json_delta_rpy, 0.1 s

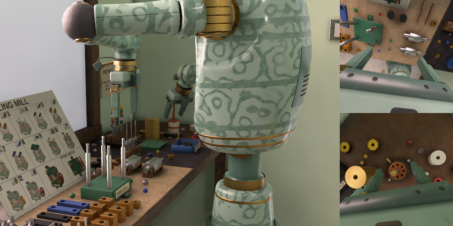R 420 -479 98, 42 -27 -87, -53 -85 1, 68. L 346 118 220, 1 1 -100, 2 -100 -1, 110. Base. Camera -320 1424 491, 36 -91 -19, -93 -37 1

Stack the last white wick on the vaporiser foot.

{"right": {"position": {"x": 0.1, "y": 0.0, "z": 19.7}, "rotation": {"roll": 0.2, "pitch": -0.5, "yaw": 0.0}, "grip": 0.59}}
